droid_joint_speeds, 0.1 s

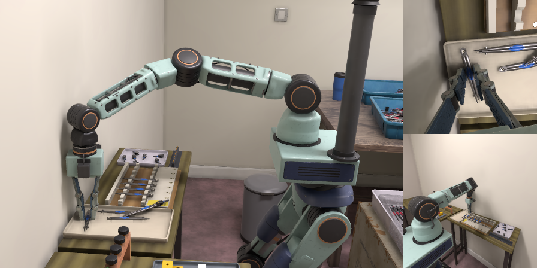R joints 5 77 57 60 -61 70 -54, 641 220 825, 0 1 -100, -99 -17 -1, 18. Torso joints 369. Base. Camera 300 1355 1471, 2 -94 -33, -100 -3 4

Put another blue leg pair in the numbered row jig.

[-0.01, 0.01, -0.01, -0.01, 0.00, 0.00, 0.00, 0.87, -0.001, 0.000, 0.000, 0.00]
